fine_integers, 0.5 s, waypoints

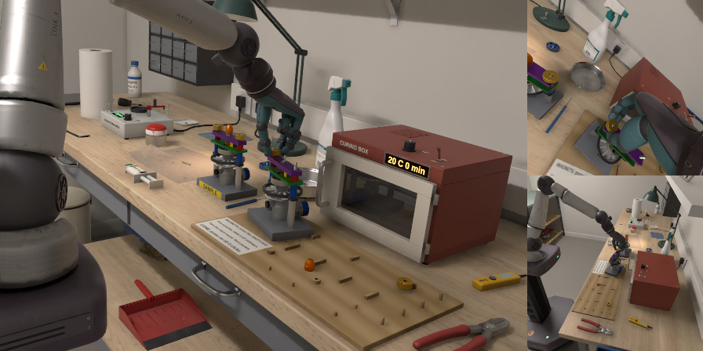R 587 149 162, 0 0 -100, 100 -1 0, 20, tips 12 28 124, 24 63 125, 6 64 126, -10 41 58, -22 40 53. Base. Camera -97 -702 456, 58 75 -31, 80 -59 7
58673,14865,16160,-22327,-22080,-75,2024,1199,2828,12396,2407,6297,12503,642,6407,12576,-990,4092,5781,-2182,4032,5255,0,0,0

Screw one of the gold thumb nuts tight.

58668,14871,16150,-22333,-22070,-62,2925,1309,2497,12396,2327,6817,12492,637,6959,12571,-1004,4096,5999,-2172,4012,5502,1,-4,0
